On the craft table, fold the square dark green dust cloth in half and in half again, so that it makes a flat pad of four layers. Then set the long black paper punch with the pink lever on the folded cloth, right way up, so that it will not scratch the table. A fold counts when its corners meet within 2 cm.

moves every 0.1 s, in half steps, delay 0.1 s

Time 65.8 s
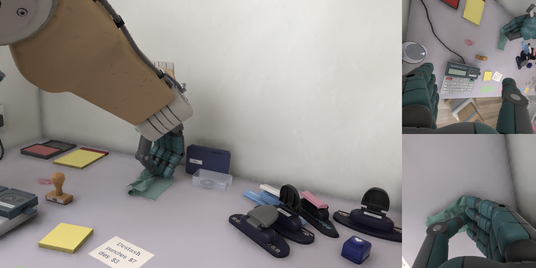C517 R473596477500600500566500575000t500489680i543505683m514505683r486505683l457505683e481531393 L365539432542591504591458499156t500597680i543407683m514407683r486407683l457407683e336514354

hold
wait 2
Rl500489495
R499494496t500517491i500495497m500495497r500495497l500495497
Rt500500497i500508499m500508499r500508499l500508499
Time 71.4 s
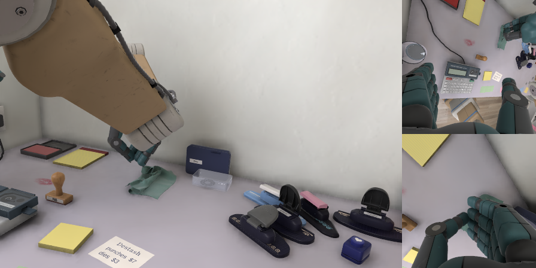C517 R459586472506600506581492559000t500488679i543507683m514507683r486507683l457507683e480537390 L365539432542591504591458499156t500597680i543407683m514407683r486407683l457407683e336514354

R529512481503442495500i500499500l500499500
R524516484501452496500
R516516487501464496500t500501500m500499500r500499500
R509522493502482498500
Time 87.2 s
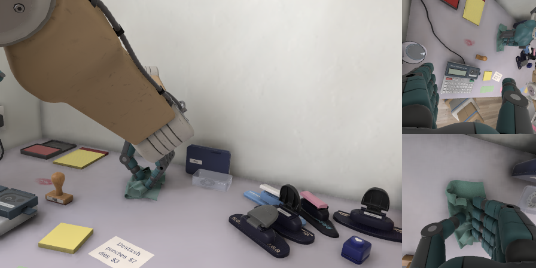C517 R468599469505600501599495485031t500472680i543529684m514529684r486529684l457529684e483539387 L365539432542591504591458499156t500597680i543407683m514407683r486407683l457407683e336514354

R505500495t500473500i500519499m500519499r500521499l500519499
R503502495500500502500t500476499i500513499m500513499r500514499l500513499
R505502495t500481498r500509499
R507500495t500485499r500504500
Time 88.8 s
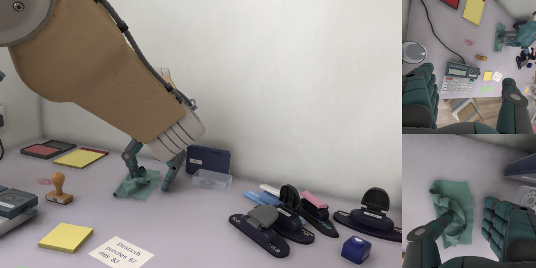C517 R472599469501600501599499485070t500450681i543545683m514545683r486545683l457545683e488538386 L365539432542591504591458499156t500597680i543407683m514407683r486407683l457407683e336514354

R509502493t500506500
hold
R503500495
Rt500503500
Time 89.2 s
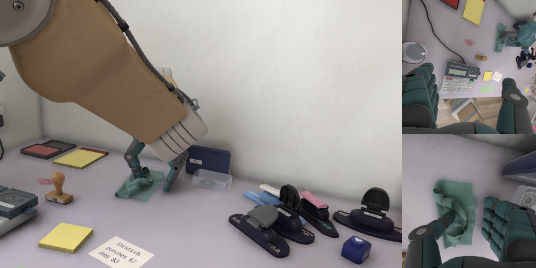C517 R473599469502600501599499485066t500454680i543545683m514545683r486545683l457545683e489538385 L365539432542591504591458499156t500597680i543407683m514407683r486407683l457407683e336514354

Rt500502500
R501502496500500498500t500501500
Rt500501500
Rt500499500
hold
R501496496t500504500i500497500m500497500r500497500l500497500
R501478494t500510500i500491500m500491500r500491500l500491500
R499462494500502498500t500512500i500488500m500488500r500488500l500488500
R493456495500510498500t500512500i500488500m500488500r500488500l500488500
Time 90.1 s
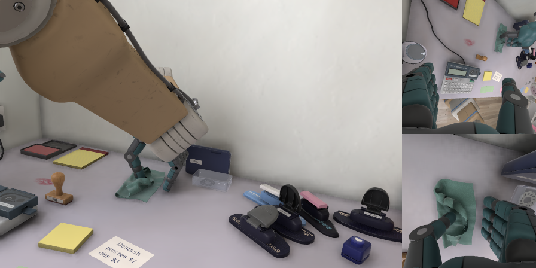C517 R473596468502600501599498484053t500459680i543538684m514538684r486538684l457538684e490537385 L365539433542591504591458499156t500597680i543407683m514407683r486407683l457407683e336514354

R485464496500522498500t500512500i500488500m500488500r500488500l500488500
R481476495497536496500t500512500i500488500m500488500r500488500l500488500
R477488495497544496500t500512500i500488500m500488500r500488500l500488500
R477494495498546498500t500504499i500499500m500499500r500499500l500499500
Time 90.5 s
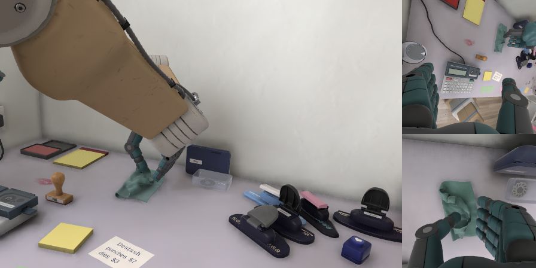C517 R470591468504600499592496460026t500472681i543524684m514524684r486524684l457524684e487536388 L365539432542591504591458499156t500597680i543407683m514407683r486407683l457407683e336514354

R477496493498544498500t500513496i500495499m500495499r500495499l500495499
R477494493497544496500t500504500i500496500m500496500r500496500l500496500
R477494493497544496500t500507498i500496499m500496499r500496499l500496499
R477494493498544498500t500515495i500493498m500493498r500493498l500493498
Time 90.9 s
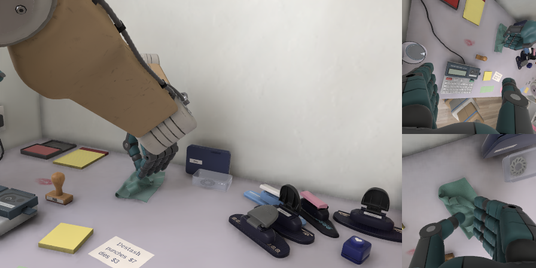C517 R465591467505600496576493435016t500479679i543520683m514520683r486520683l457520683e482536390 L365539432542591504591458499156t500597680i543407683m514407683r486407683l457407683e336514354

R479496493498546498500t500500501i500499500m500499500r500499500l500499500
R481498495500544498500t500507497i500496499m500496499r500496499l500496499
R483502495500538498500t500494503i500501501m500501501r500501501l500501501
R489514494500522498500i500501501m500501501r500501501l500501501
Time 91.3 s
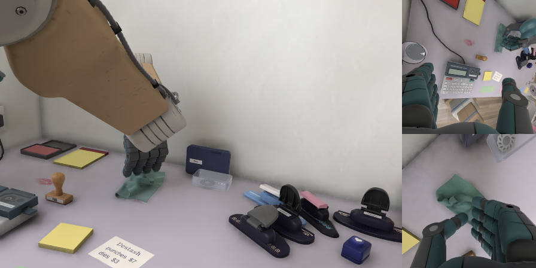C517 R460591467505600493547491412006t500485677i543516682m514516682r486516682l457516682e478536391 L365539432542591504591458499156t500597680i543407683m514407683r486407683l457407683e336514354

R493526495t500494503
R497530496500500500500
R499524496
R499510496
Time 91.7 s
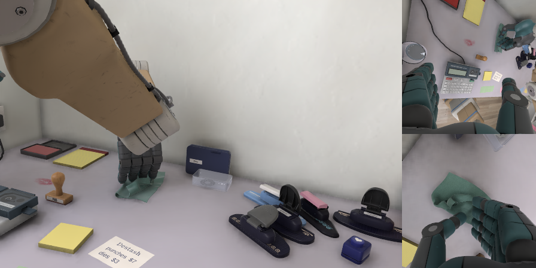C517 R460597467505600492544491411012t500480680i543518683m514518683r486518683l457518683e476538390 L365539432542591504591458499156t500597680i543407683m514407683r486407683l457407683e336514354

hold
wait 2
Rt500499500
hold
R499498496t500498500
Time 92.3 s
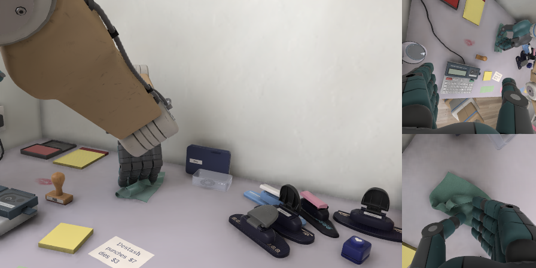C517 R460599467505600492544491411013t500479680i543518683m514518683r486518683l457518683e476538390 L365539432542591504591458499156t500597680i543407683m514407683r486407683l457407683e336514354

hold
R499500496
hold
Rt500498501
R499500494
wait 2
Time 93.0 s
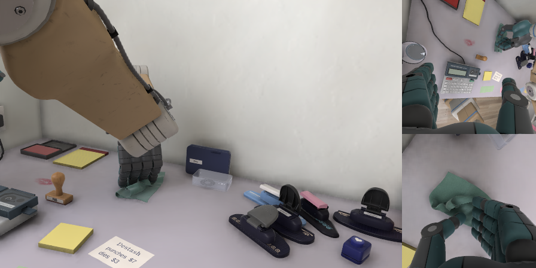C517 R460599467505600493544491411013t500479680i543518683m514518683r486518683l457518683e476538390 L365539432542591504591458499156t500597680i543407683m514407683r486407683l457407683e336514354

R499502496
hold
Rt500497502
hold
Rt500495502i500502500m500502500r500502500l500502500
R501502492500500502500t500488501i500508500m500508500r500508500l500508500
R503502491501500504500t500480501i500513500m500513500r500513500l500513500
R504502489503500506500t500472500i500517500m500517500r500517500l500517500
